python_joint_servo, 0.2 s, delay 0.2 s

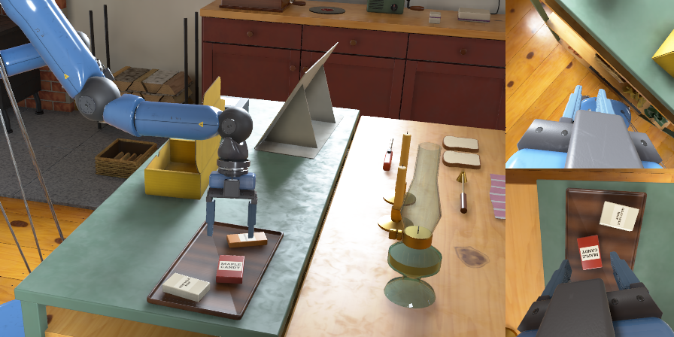R joints 37 30 64 -15 -90 72, 485 -591 105, -10 -25 -96, -94 34 1, 75. L joints 8 -29 130 4 -76 -8, 352 240 118, 43 0 -90, 0 -100 0, 30. Torso joints 768. Base. Camera 106 -1846 819, 29 87 -40, 95 -31 3
right.servo_j([0.643, 0.526, 1.113, -0.259, -1.568, 1.262])
right.gripper.move(0.075)
left.servo_j([0.144, -0.498, 2.263, 0.065, -1.328, -0.147])
left.gripper.move(0.030)
torso.move(0.768)
base.move(0.000, 0.000, 0.000)

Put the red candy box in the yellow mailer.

right.servo_j([0.635, 0.547, 0.991, -0.257, -1.466, 1.297])
left.servo_j([0.142, -0.498, 2.262, 0.064, -1.328, -0.145])
